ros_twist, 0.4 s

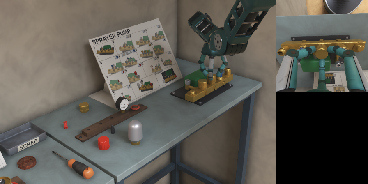R 459 -272 90, 0 0 -100, 47 88 1, 38, tips 0 -29 152, 23 13 152, -23 14 152. Base. Camera -405 896 707, 68 -59 -44, -67 -74 -3

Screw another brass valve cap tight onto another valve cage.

twist: {linear: {x: -0.002, y: 0.001, z: 0.000}, angular: {x: 0.00, y: 0.01, z: 2.00}}
gripper: {position: 0.037}
thumb: {thumb_x: 0.000, thumb_y: 0.003, thumb_z: 0.000}
index: {index_x: 0.000, index_y: 0.000, index_z: 0.003}
middle: {middle_x: 0.003, middle_y: -0.002, middle_z: 0.000}
cmd_vel: {linear: {x: 0.000, y: 0.000}, angular: {z: 0.000}}
